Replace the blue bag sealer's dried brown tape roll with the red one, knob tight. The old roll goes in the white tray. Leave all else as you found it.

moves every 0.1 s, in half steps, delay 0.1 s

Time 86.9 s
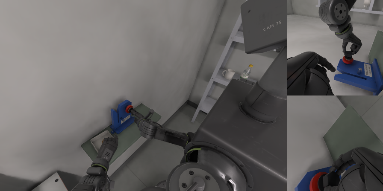C539 R497645388429500570543579544023t512521604i520556605m505557605r491536547l482535543e588644341 L472644334475558578446558439044t513500605i513422606m505463562r491466556l482467550e459581232

hold
R502500499
hold
hold
hold
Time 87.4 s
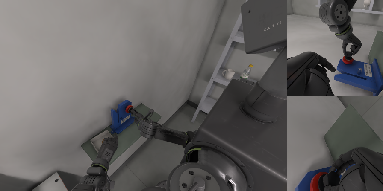C539 R497645388428500570543579544023t512522604i520557605m505558605r491536547l482535543e588644343 L472644334475558578446558439044t513500605i513422606m505463562r491466556l482467550e459582232

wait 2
R502498499490498510500
R500498500479494519500
R500498500471492525500
R500500500471492528500e518500490
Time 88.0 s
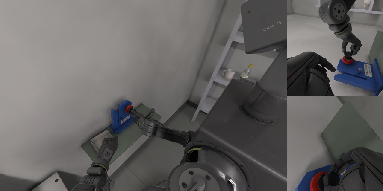C539 R497645388427500568537585539023t512522604i520557605m505558605r491536547l482535543e589644343 L472644334475558578446558439044t513500605i513422606m505463562r491466556l482467550e459582232

R500500500464494532500e518500497
R500500500455498541500e523500523
R500498500440500557500e538498564
R500498500423500571500e557492592
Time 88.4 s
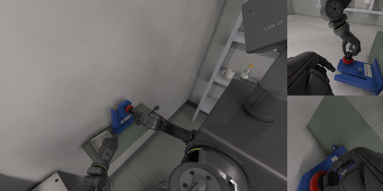C539 R497645388425500566516597518023t512522604i520557605m505558605r491536547l482535543e593644343 L472644334475558578446558439044t513500605i513422606m505463562r491466556l482467550e459581233

R500498500410498580500
R499498498405498584500
R499498498403498585500
R499498498404498587500
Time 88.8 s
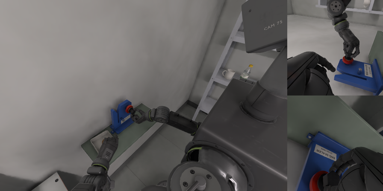C539 R497646388425500566470589465023t513521604i520557605m505558605r491536547l482535543e603643355 L473644334475558578446558439044t513500605i513422606m505463562r491466556l482467550e459581233

R499496498404500587500
R499496498404500587500
R499494498404500587500
R500496500404500587500m500494498
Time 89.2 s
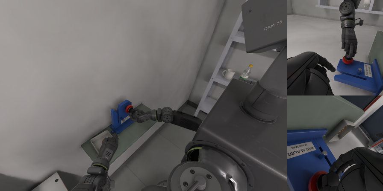C539 R496645388425500566437530428023t514520605i520555605m505556604r491536547l482535543e615640359 L473644334475558577446558439044t513500605i513422606m505463562r491466556l482467550e459581233

R502498503403502585500
R503500505405500584500
R502500503406500585500t500520494
R501500502406498585500
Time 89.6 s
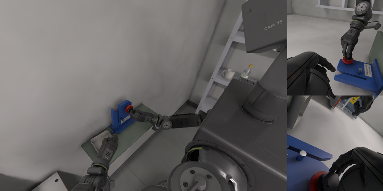C539 R496645388426500567441453434023t511520605i520555604m506557604r491536547l482535543e616634376 L472644334475558577446558439044t513500605i513422606m505463562r491466556l482467550e459581232

R501498502406498585500e432530465
R501498502406500585500
R500498500406502585500t504518495m500492498
R500498500404502587500e430536400
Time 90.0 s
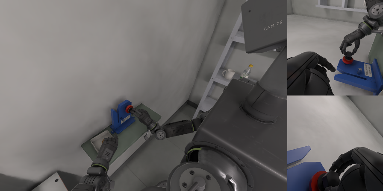C539 R497645388425501566480405478023t510521604i520555604m506557604r491536547l482535543e605638372 L472644334475558577446558439044t513500605i513422606m505463562r491466556l482467550e459581232

R500498500404502587500e433530391
R500500500404502587500
R500500500406502585500e444510393
R500498500406502585500
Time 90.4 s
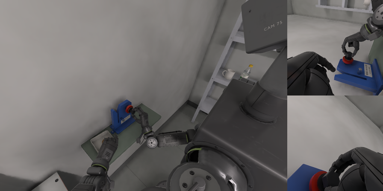C539 R497645388425500566536416541023t510521604i520555604m506557605r491536547l482535543e592643350 L472644334475558578446558439044t513500605i513422606m505463562r491466556l482467550e459581232

R500498500404500587500e462500436
R500498500404500587500t505518495i498492498e473498475
R501498502404500587500e482498498
R500498500403500585500e489498505
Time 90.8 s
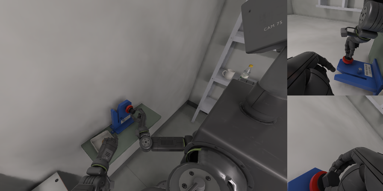C539 R497645388425500566563470572023t510521604i520555605m506557605r491536547l482535543e588643342 L472644334475558578446558439044t513500605i513422606m505463562r491466556l482467550e459581233

R500498500403500585500e496500501
R500498500403500585500e502500496
R500498500406500585500e510502490
R500498500408500584500e515502494
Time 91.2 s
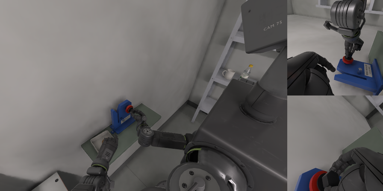C539 R497645388425501566559547566023t511521604i519556605m506557605r491536547l482535543e587643342 L472644334475558578446558439044t513500605i513422606m505463562r491466556l482467550e459582233

R500496500421500572500
R500496500439500555500
R503496498458500537500e514500492
R507496495473500524500
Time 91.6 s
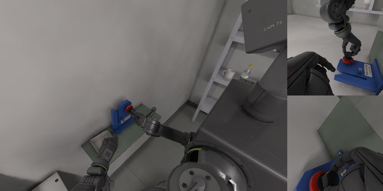C539 R496645388425500566530589534023t512521604i520556605m506557605r491536547l482535543e590644340 L472644334475558578446558439044t513500605i513422606m505463562r491466556l482467550e459582233

R507496495486500515500
hold
hold
hold
